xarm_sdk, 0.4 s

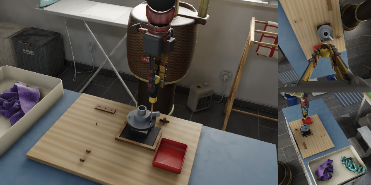R 625 214 285, -2 1 -100, -99 12 2, 31. Camera 1292 458 759, -74 -33 -59, -44 90 4
arm.set_servo_cartesian([624.9, 214.4, 285.3, 178.6, 0.3, -97.0])
arm.set_gripper_position(199)

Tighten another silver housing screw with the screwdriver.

arm.set_servo_cartesian([626.1, 208.2, 281.4, 179.5, 0.3, -153.0])
arm.set_gripper_position(0)
